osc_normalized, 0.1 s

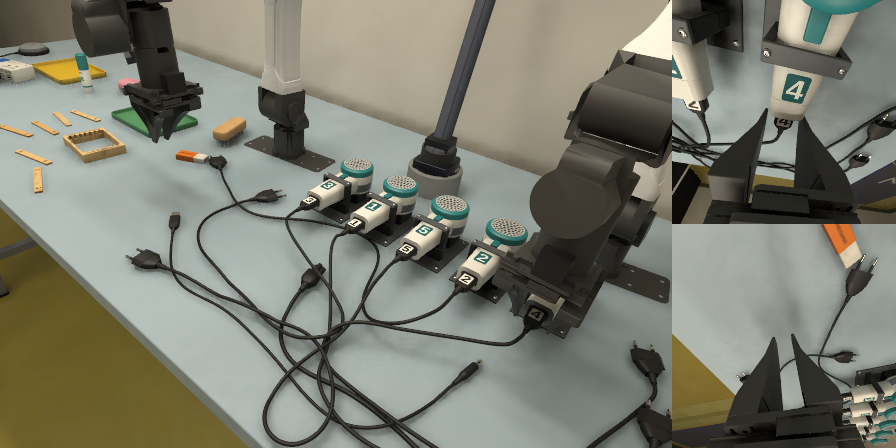R 313 -371 950, 0 9 -100, -98 18 1, 18. L 292 254 897, 20 -6 -98, 10 99 -4, 36. Camera 755 257 1269, -71 -44 -55, -56 83 6

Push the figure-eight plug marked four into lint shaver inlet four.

[0.000, 0.000, 0.000, 0.000, 0.000, 0.000, 0.53, 0.017, -0.003, 0.051, -0.001, -0.003, -0.001, 0.04]
